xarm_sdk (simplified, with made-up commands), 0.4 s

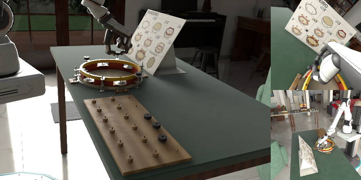R 640 97 69, 0 0 -100, 96 -27 0, 8, tips 24 45 154, 25 85 156, 9 64 89, -14 61 79, -31 59 72. Base. Camera -146 -936 426, 61 69 -38, 76 -64 6
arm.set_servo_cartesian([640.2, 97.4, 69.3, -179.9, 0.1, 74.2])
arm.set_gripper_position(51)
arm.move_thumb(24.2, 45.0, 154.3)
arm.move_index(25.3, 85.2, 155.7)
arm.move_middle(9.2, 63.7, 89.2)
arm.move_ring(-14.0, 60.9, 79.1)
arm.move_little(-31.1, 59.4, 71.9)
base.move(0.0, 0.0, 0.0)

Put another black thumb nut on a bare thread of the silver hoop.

arm.set_servo_cartesian([638.8, 97.7, 69.8, -179.9, 0.2, 74.2])
arm.set_gripper_position(0)
arm.move_thumb(25.1, 52.9, 151.3)
arm.move_index(26.1, 77.6, 152.4)
arm.move_middle(9.2, 63.3, 89.3)
arm.move_ring(-14.2, 61.2, 78.6)
arm.move_little(-30.3, 59.1, 72.7)
